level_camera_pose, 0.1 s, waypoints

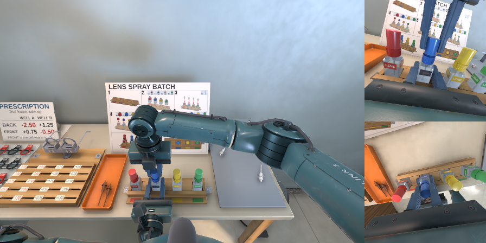R -87 453 288, 0 100 -1, 100 0 1, 22. L -88 512 288, -2 8 100, 100 1 2, 31. Base. Head 0 40. Camera 1362, 0 64 76, 100 0 0
R478613322500600499600500501022 L478628322498508600600501502031 B500500500 E500500

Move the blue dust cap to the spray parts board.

R479602322500600499600500500013 L478628322498508600600500502021 E495499
